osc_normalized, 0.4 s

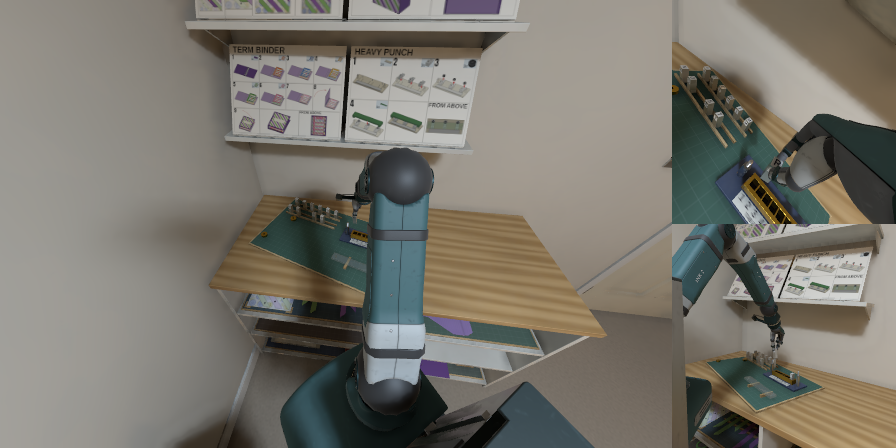R 580 -283 168, 7 9 -99, 77 -63 -1, 3, tips 15 35 124, 15 61 125, 7 44 63. Base. Head -30 43. Camera 12 132 770, 63 -36 -69, -50 -87 0

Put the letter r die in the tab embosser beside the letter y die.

[-0.362, -0.317, -0.141, 0.025, -0.012, -0.253, 1.00, 0.000, 0.000, 0.000, 0.000, 0.000, 0.000, 0.000, 0.000, 0.000, 0.000, 0.000, 0.000, 0.000, 0.000]
